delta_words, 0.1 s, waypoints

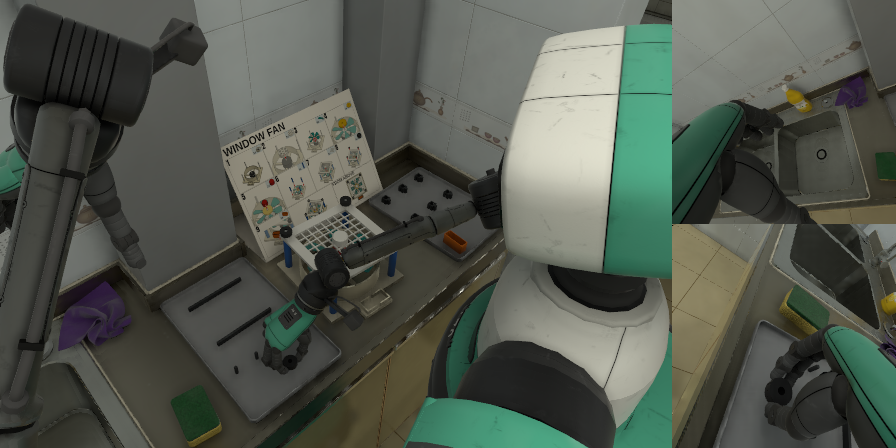R -86 881 543, -1 100 -1, -84 -2 -54, 21, tips 15 27 124, 24 62 126, 7 63 125, -10 41 57, -21 41 52. L -228 332 339, 0 100 0, 87 0 -49, 96, tips 15 12 123, 21 -106 124, 4 -106 125, -13 -107 122, -28 -104 102. Base. Camera 1719, 0 69 73, 100 -1 0

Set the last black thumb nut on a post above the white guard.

R right 13 up 9 away 17 ccw 3 close 15t501512497i499493498m500494498r501500500l501499501 L up 1 tipaway 0 B500500500
